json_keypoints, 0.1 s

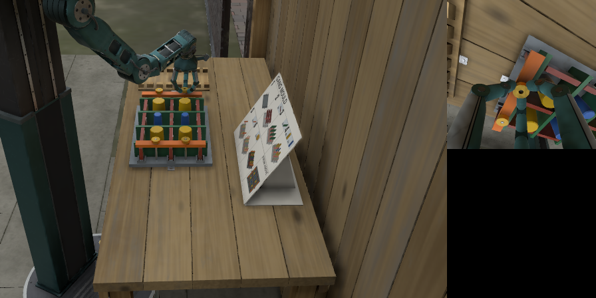R 133 537 108, -2 -2 -100, 42 -91 1, 22, tips 0 -19 151, 16 9 151, -17 10 152. Base. Camera 973 -993 1054, -32 75 -58, 90 42 5
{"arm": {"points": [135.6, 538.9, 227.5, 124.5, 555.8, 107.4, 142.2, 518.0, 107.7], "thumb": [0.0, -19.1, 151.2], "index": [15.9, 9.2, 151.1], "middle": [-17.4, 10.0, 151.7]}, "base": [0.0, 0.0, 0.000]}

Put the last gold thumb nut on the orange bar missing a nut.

{"arm": {"points": [136.1, 538.4, 226.4, 132.4, 550.0, 106.3, 136.2, 523.4, 106.6], "thumb": [-1.0, 1.9, 140.2], "index": [-11.1, -0.8, 135.0], "middle": [12.6, -9.0, 129.7]}}
